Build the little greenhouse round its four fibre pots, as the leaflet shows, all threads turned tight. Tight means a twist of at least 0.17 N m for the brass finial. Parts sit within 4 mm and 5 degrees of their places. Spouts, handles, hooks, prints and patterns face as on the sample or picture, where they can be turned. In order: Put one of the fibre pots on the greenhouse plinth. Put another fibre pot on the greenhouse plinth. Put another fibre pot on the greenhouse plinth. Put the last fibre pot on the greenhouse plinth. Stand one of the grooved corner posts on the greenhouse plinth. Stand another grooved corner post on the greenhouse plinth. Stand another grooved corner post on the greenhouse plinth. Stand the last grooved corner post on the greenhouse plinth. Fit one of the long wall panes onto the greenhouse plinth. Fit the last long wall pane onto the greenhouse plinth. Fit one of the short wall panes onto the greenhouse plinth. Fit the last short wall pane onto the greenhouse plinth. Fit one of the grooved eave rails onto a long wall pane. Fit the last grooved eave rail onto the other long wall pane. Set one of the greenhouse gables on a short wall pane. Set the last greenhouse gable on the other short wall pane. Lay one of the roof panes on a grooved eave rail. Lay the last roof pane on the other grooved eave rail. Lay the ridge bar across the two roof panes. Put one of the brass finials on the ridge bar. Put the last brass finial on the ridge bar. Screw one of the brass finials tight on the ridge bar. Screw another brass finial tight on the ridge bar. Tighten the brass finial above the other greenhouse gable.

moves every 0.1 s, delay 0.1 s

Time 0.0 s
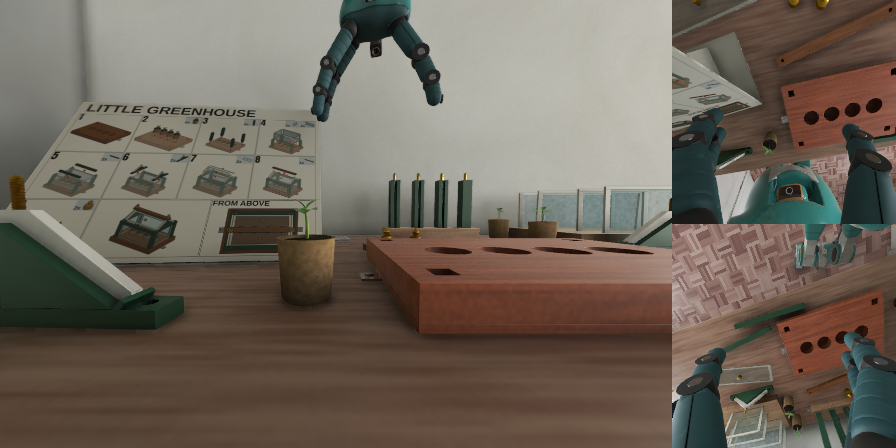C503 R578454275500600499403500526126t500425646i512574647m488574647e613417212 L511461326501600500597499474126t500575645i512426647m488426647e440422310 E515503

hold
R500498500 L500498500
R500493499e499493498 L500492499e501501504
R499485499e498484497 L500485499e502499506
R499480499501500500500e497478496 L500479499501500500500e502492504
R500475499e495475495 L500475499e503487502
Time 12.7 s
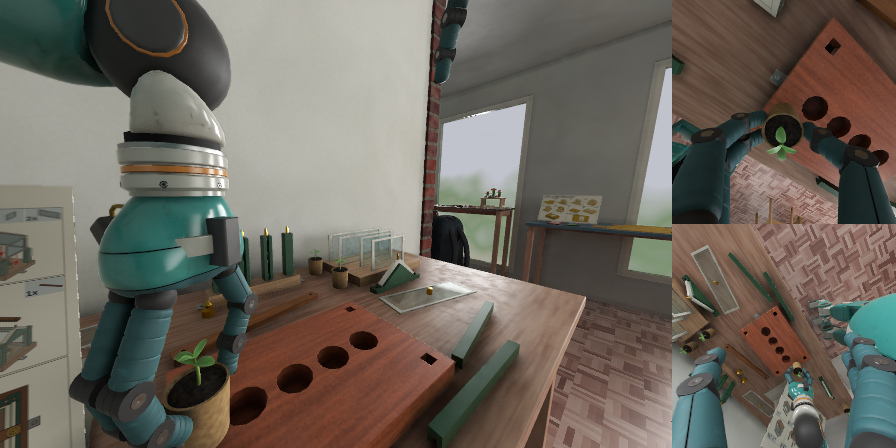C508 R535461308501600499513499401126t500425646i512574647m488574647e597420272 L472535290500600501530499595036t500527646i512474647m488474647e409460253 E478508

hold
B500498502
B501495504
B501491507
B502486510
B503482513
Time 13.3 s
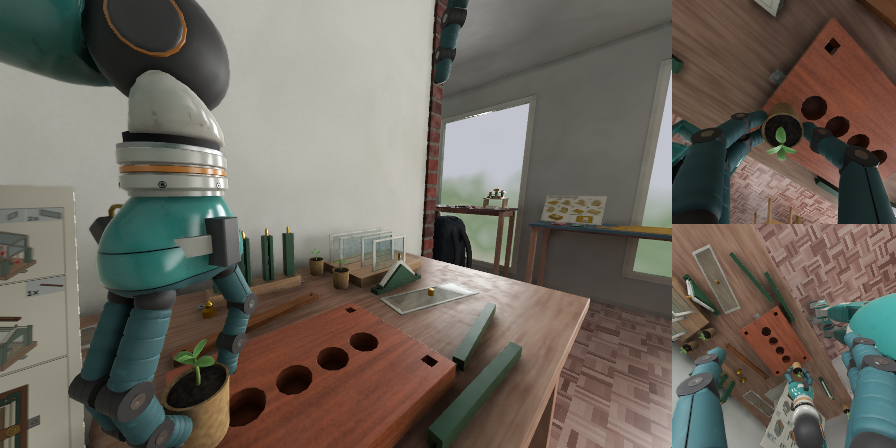C508 R535461308501600499513499401126t500425646i512574647m488574647e597420273 L472535289500600501530499595036t500527646i512474647m488474647e409460253 E478508

B503479516
B503477518
B504474520
B505471523
B505469525
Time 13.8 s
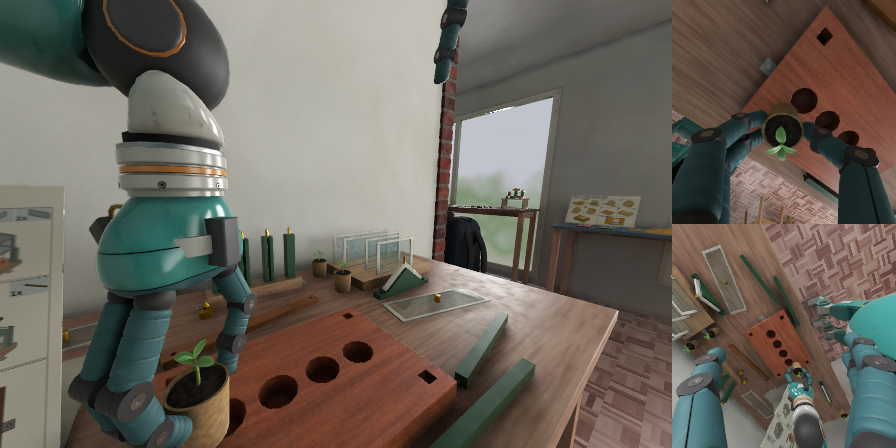C508 R535461308501600499513499401126t500425646i512574647m488574647e597420272 L472535289500600501530499595036t500527646i512474647m488474647e409460254 E478508

B505466526
B506465527
B506464528
B506463529
B506462529
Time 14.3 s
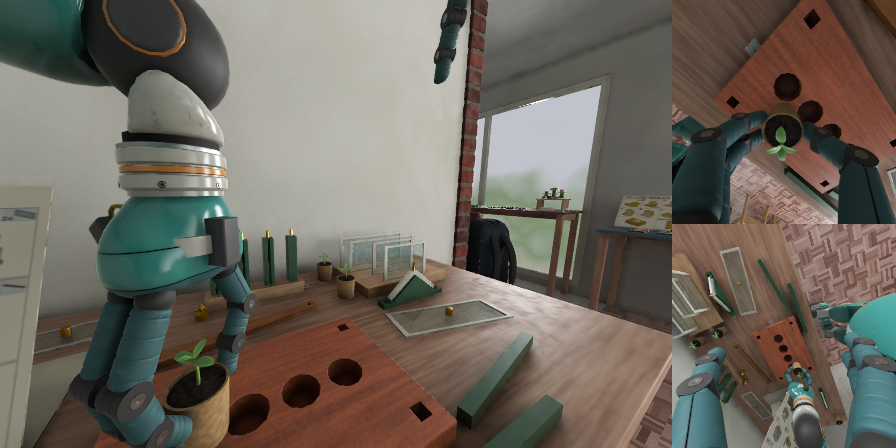C508 R535461308501600499513499401126t500425646i512574647m488574647e597420274 L472535289500600501530499595036t500527646i512474647m488474647e410460253 E478508

B506462529
B506463529
B506463529
B506464528
B506466526
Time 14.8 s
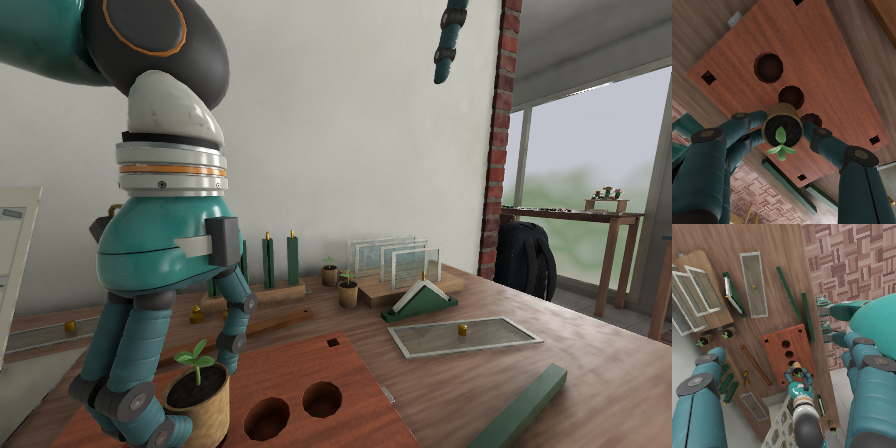C508 R535461308501600499513499401126t500425646i512574647m488574647e596420272 L472535289500600501530499595036t500527646i512474647m488474647e408460253 E478508

B505468525
B504470524
B504472522
B504475519
B504478516
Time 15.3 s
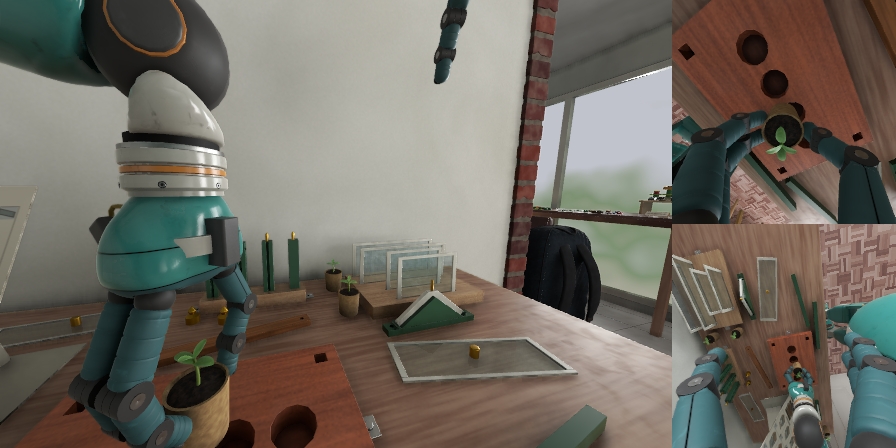C508 R535461308501600499513499401126t500425646i512574647m488574647e597420273 L472535289500600501530499595036t500527646i512474647m488474647e409460253 E478508

B503481514
B502485512
B501489509
B501493506
hold
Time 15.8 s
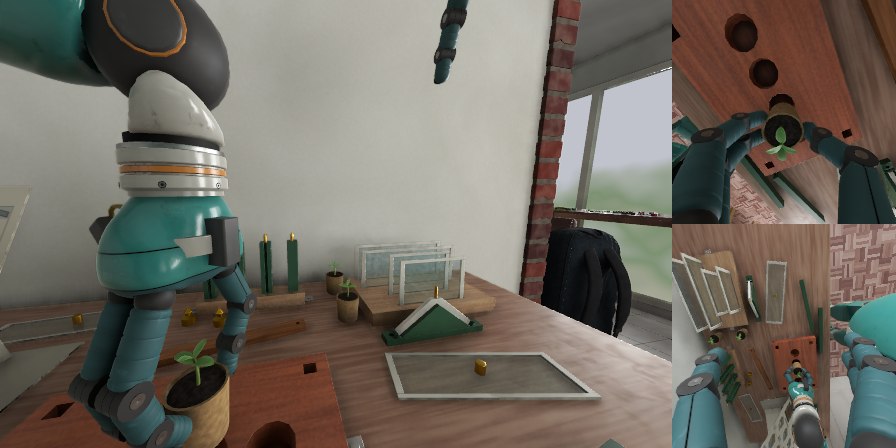C508 R535461308501600499513499401126t500425646i512574647m488574647e596420272 L472535289500600501530499595036t500527646i512474647m488474647e408460253 E478508

hold
hold
hold
hold
hold
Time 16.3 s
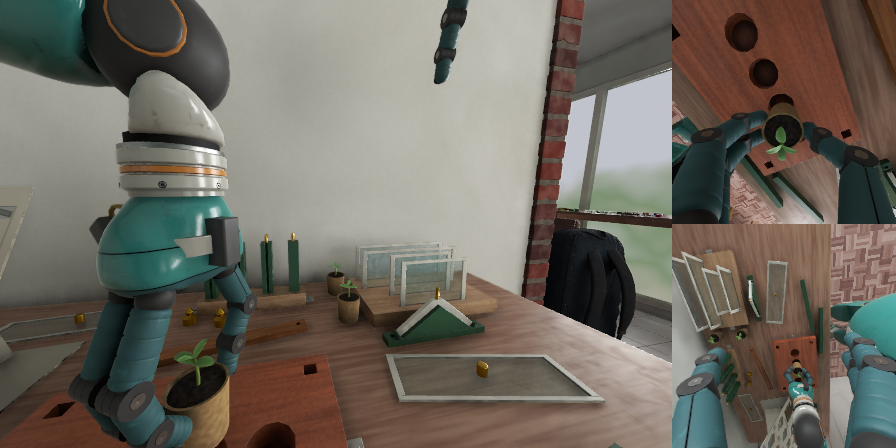C508 R535461308501600499513499401126t500425646i512574647m488574647e597420272 L472535289500600501530499595036t500527646i512474647m488474647e409460253 E478508

hold
hold
L497503499
L496506499500500499500
L496510499
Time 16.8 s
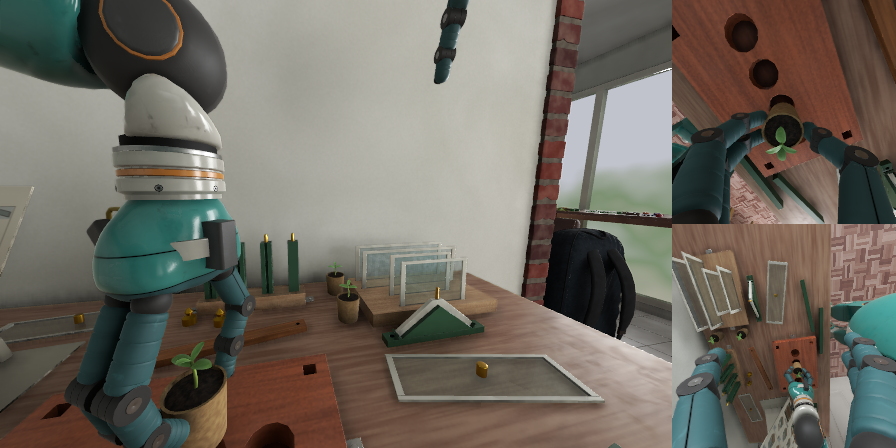C508 R535461308501600499513499401126t500425646i512574647m488574647e596420272 L471536289501600501530499595036t500527646i512474647m488474647e407461253 E478508

L498511499
hold
L500502500
hold
hold
L500502500
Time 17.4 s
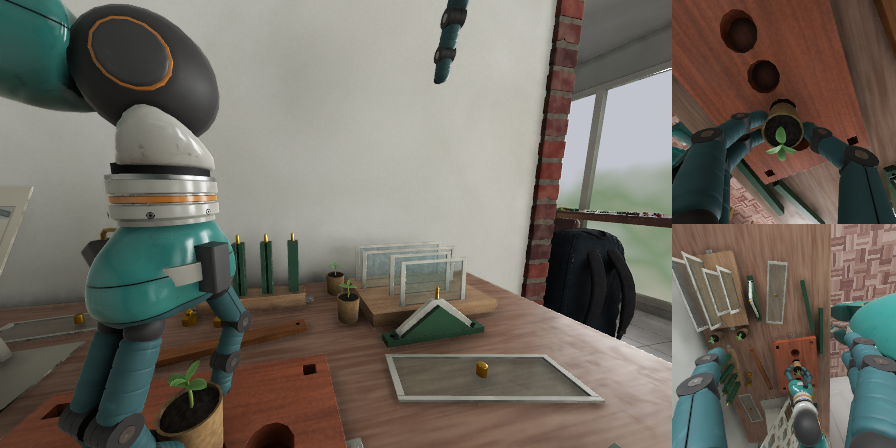C508 R535461308501600499513499401126t500425646i512574647m488574647e596420272 L471539289501600501530499595036t500527646i512474647m488474647e407463253 E478508

L500504500
L500508500
L500511500
L500512500
L500512500
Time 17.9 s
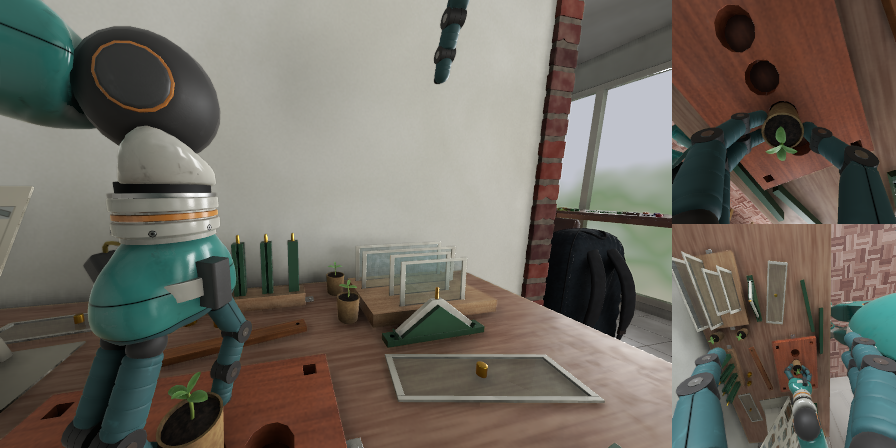C508 R535461308501600499513499401126t500425646i512574647m488574647e597420272 L471543289501600501530499595036t500527646i512474647m488474647e407465253 E478508

L500509500500501500500
L500506500
hold
L500501499
hold
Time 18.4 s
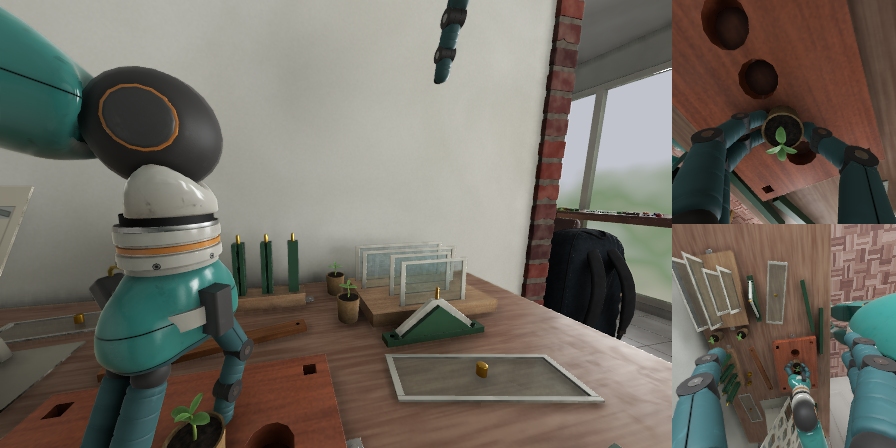C508 R535461308501600499513499401126t500425646i512574647m488574647e597420272 L471547289501600501531499595036t500527646i512474647m488474647e407467254 E478508

hold
Lt500495499i500504499m500505499
Lt500498500i500501500m500502500
Lt500501500i500499500m500499500
Lt500502500i500498500m500498500
Lt500503500i500496500m500496500
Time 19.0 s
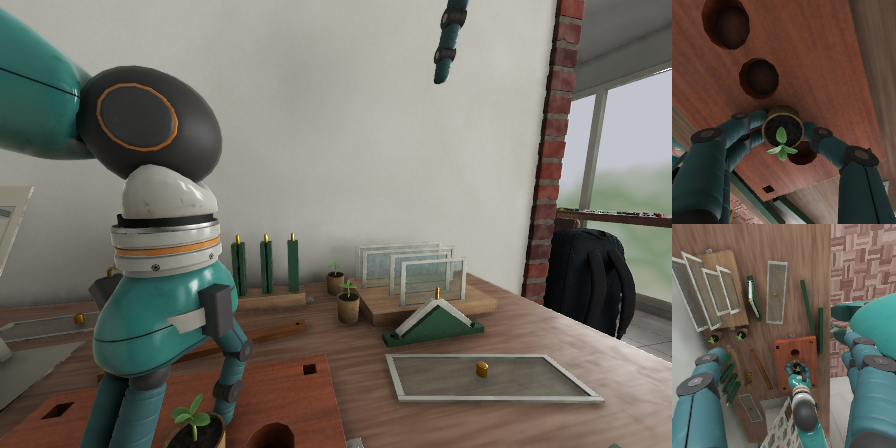C508 R535461308501600499513499401126t500425646i512574647m488574647e597420272 L471547289501600501531499595039t500529646i512473647m488473647e407467254 E478508

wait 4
Li500500499m500500499
hold
hold
hold
L500495500
L500488500
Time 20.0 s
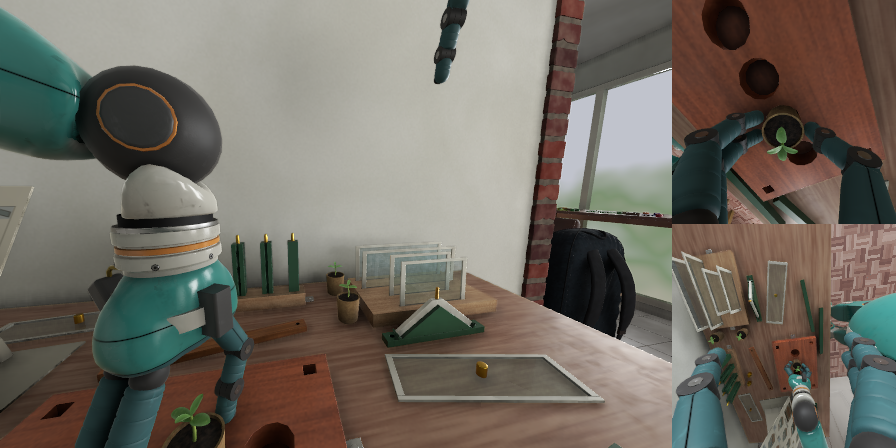C508 R535461308501600499513499401126t500425646i512574647m488574647e596420272 L471547289501600501531499595044t500531646i512470646m488470646e407467254 E478508

L500478501
L500469501
L498461500500499500500
L495458498500498500500t500504499i500496500m500496500
L486462494500495500500t500508499i500493500m500493500
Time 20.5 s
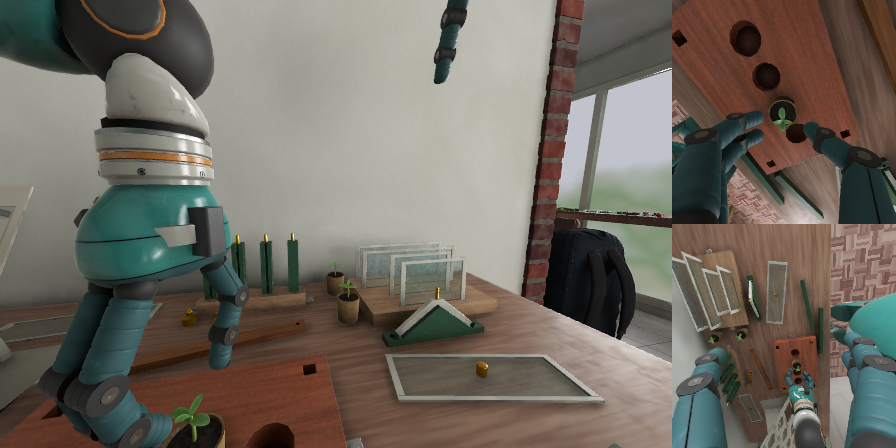C508 R535461308501600499513499401126t500425646i512574647m488574647e596420272 L470531289501600501530499595044t500531646i512470646m488470646e406460252 E478508

L474471489499492500500
L461486483499488500500t500504500e471487470
L451497479500484500500
L447503477500482500500
L444505476499482500500
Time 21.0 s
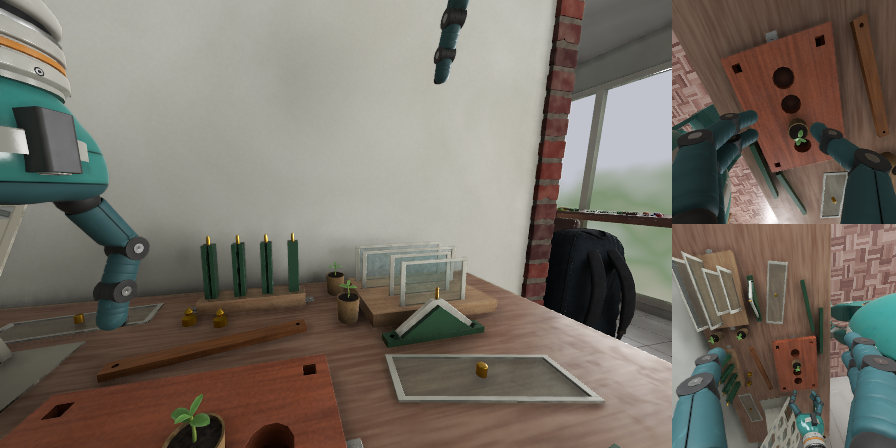C508 R535461308501600499513499401126t500425646i512574647m488574647e597420272 L451521281501600501509499600058t500538645i512463646m488463646e393451238 E478508

L444504475499482500500
L444504475499481501500
L444505476499481501500e480499449
L445505476500482500500e485498448
L446504476500482500500
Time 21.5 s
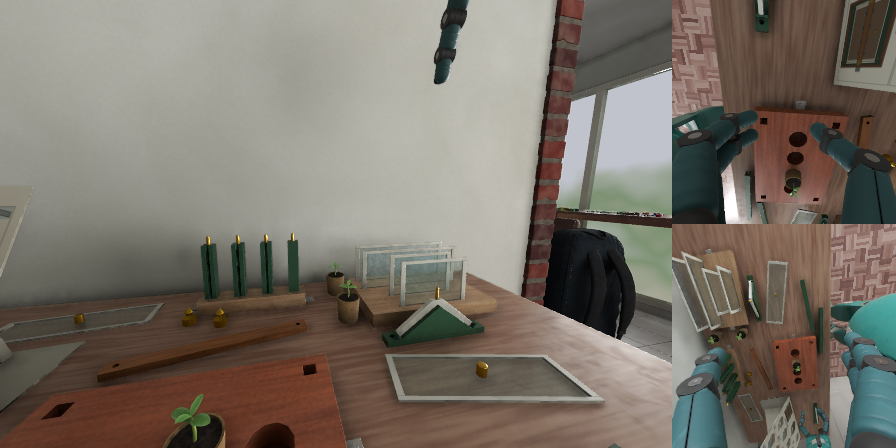C508 R535461308501600499513499401126t500425646i512574647m488574647e597420272 L420524267501600501473500596058t500538645i512463646m488463646e377452209 E478508

L445504476499482501500
L444505477499482501500
L444505477500482501500
L445504476500482500500
L445504476500482500500
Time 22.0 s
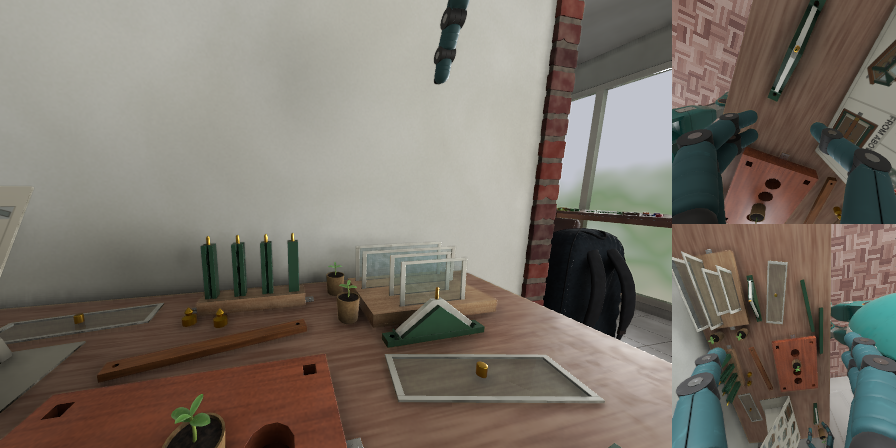C508 R535461308501600499513499401126t500425646i512574647m488574647e597420272 L389526254501600501442500581058t500538645i512463646m488463646e374453183 E478508

L445504477500482501500
L445504477499482501500
L444505476499482500500
L444505476500482500500
L445505476500482501500
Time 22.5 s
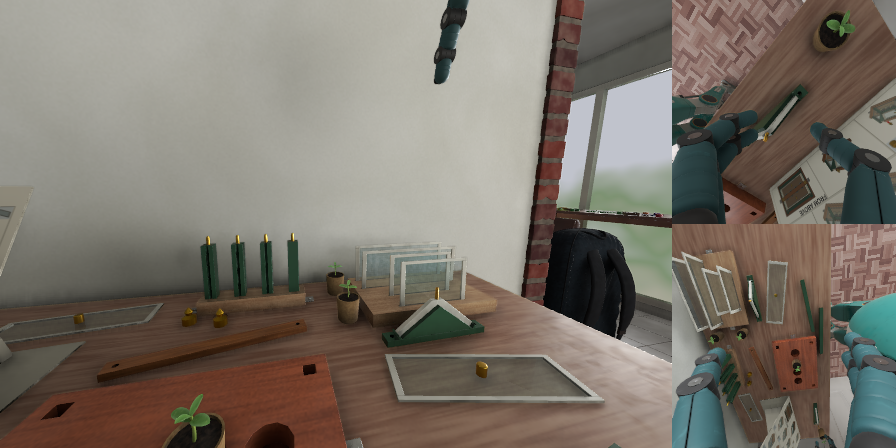C508 R535461308501600499513499401126t500425646i512574647m488574647e597420272 L358528240501600501418501557058t500538645i512463646m488463646e375453170 E478508

L447505477499482501500
L455507481499485501500
L465509485500489501500
L478509490500493501500
L489507495500496501500
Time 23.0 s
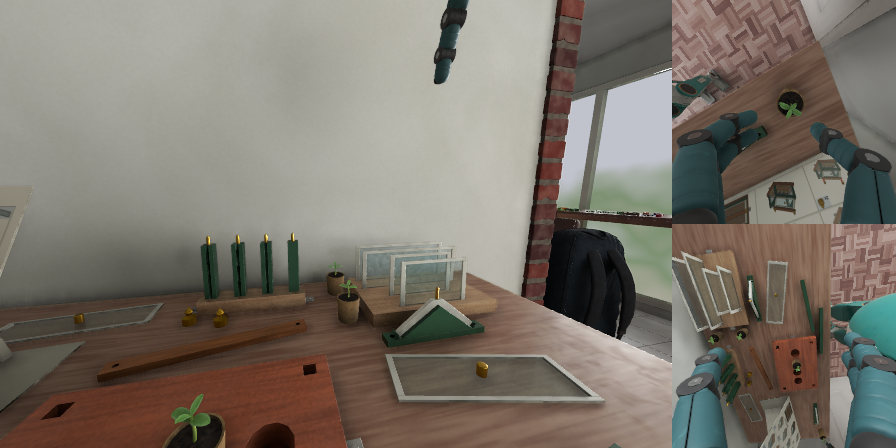C508 R535461308501600499513499401126t500425646i512574647m488574647e597420272 L334532229501600501405500532058t500538645i512463646m488463646e375455169 E478508

L497504499
L500501501500500500500
hold
L500500500
L500501500
L500504499
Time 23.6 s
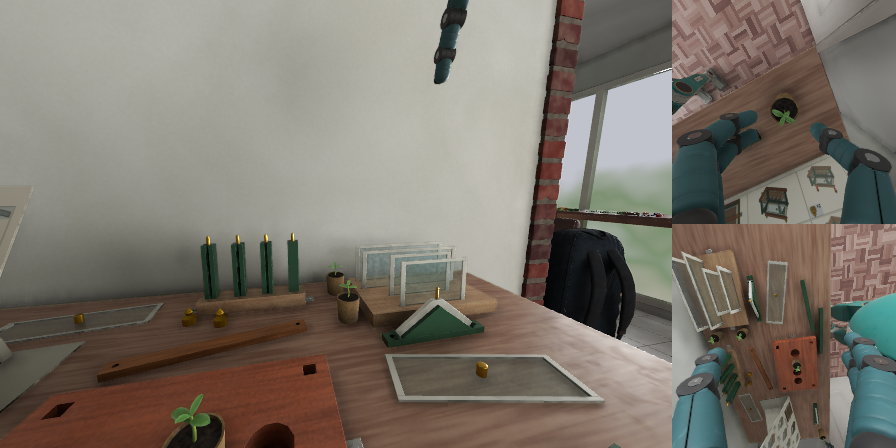C508 R535461308501600499513499401126t500425646i512574647m488574647e597420272 L332534229500600500405500530058t500538645i512463646m488463646e374456170 E478508

L499509499
L499517499
L500522499501501501500
L500523499
L500522499t500499500
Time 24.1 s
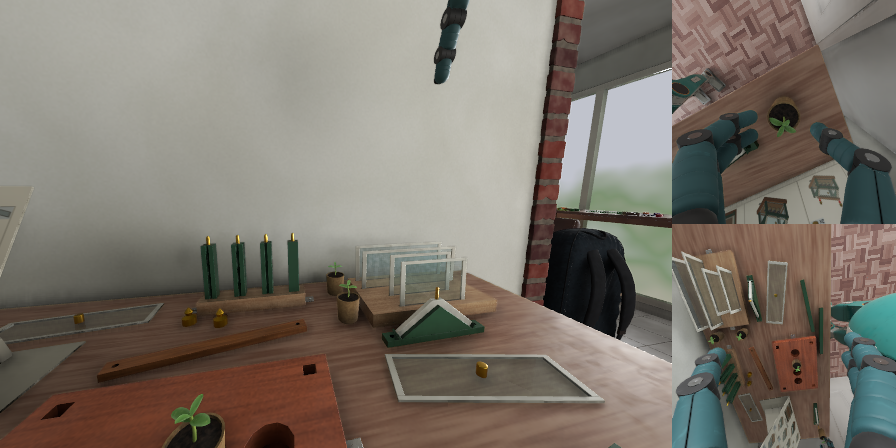C508 R535461308501600499513499401126t500425646i512574647m488574647e597420272 L332541229500600501405500531058t500538645i512463646m488463646e374457171 E478508

L500517500t500496500i500503500m500503500
L500511500t500499500i500500501m500500501
L500505500t500496500i500503500m500503500
Lt500501500i500501500m500501500
Lt500501500m500501500
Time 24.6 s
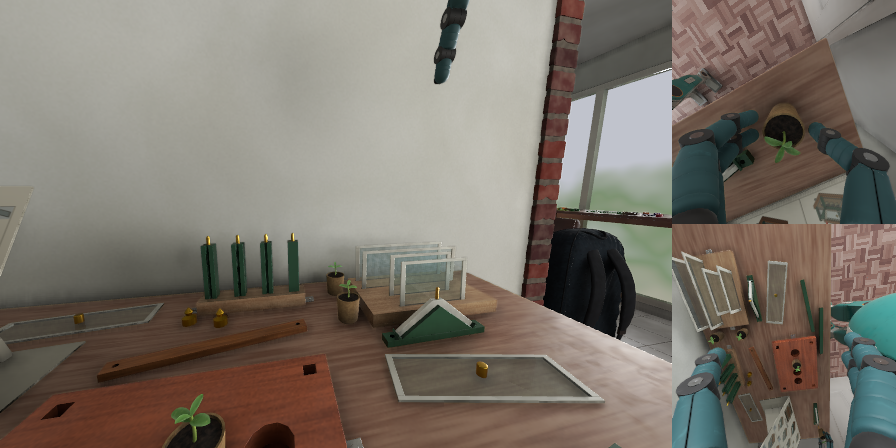C508 R535461308501600499513499401126t500425646i512574647m488574647e596420272 L332548229499600501405499531053t500536645i512465646m488465647e373459173 E478508

Lt500492500i500508500m500508500
Lt500488500i500512500m500512500
Lt500488500i500512500m500512500
Lt500498500i500501500m500502500
Lt500496498i500502499m500502499
Lt500495498
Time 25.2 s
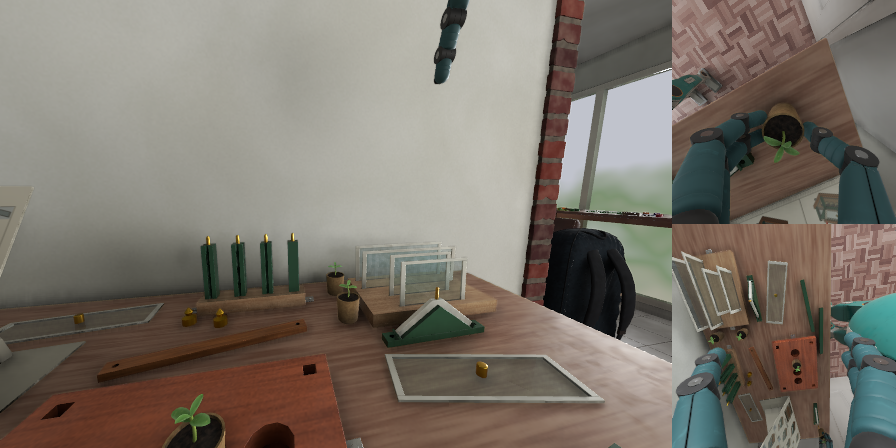C508 R535461308501600499513499401126t500425646i512574647m488574647e596420272 L332548229499600501405499531038t500528646i512473647m488473647e373459173 E478508

Lt500493498i500505499m500505499
Lt500494499
hold
Li500505499
hold
L500497500
L500492500
